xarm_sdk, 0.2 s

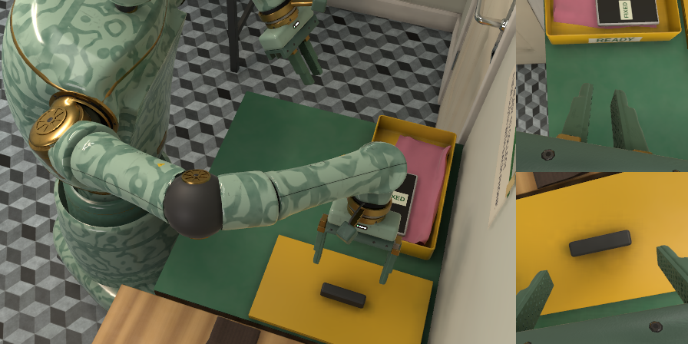R 629 -268 87, -3 -35 -93, -100 7 1, 106. L 482 50 202, 53 -17 -83, -33 -94 -1, 20. Camera 602 -764 1041, -15 55 -82, 97 26 0
right.set_servo_cartesian([628.6, -267.5, 87.2, 179.5, -20.8, -93.9])
right.set_gripper_position(823)
left.set_servo_cartesian([482.3, 49.9, 201.7, -179.1, -33.7, -19.8])
left.set_gripper_position(156)

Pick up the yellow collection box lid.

right.set_servo_cartesian([628.1, -282.5, 66.6, 179.3, -20.3, -94.3])
left.set_servo_cartesian([482.3, 49.5, 201.6, -179.1, -33.7, -19.8])
